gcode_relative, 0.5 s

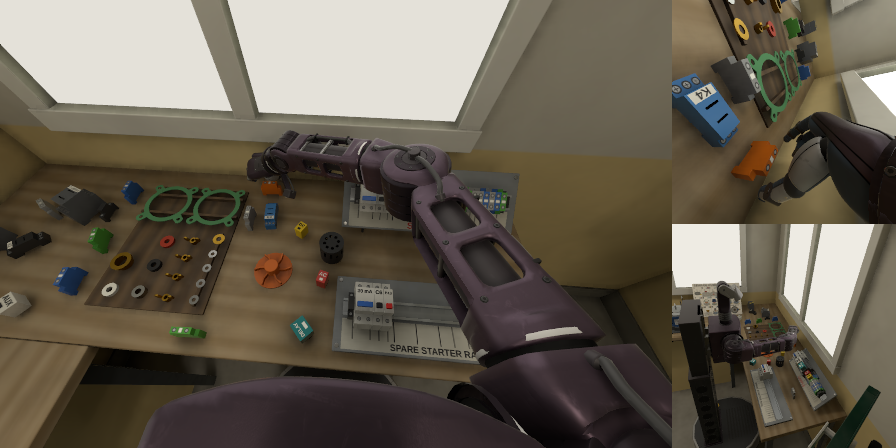R 574 231 63, 50 3 -87, -6 100 0, 44, tips 13 1 104, 13 78 105, 5 37 62, -8 34 55, -18 33 50. Base. Camera 122 6 539, 56 5 -83, 8 -100 0

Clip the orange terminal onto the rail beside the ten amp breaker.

G91 G1 X0.1 Y0.1 Z-11.0 A0.0 B0.0 C0.0 S43.9
